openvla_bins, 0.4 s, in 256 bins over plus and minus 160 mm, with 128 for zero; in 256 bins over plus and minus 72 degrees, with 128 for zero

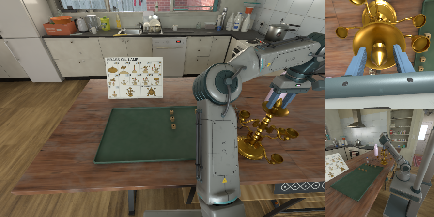R 459 -15 572, 0 75 66, -100 3 -4, 47. Base. Camera 1543, 0 -76 -65

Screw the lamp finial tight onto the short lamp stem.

128 102 107 128 128 128 109 128 128 128
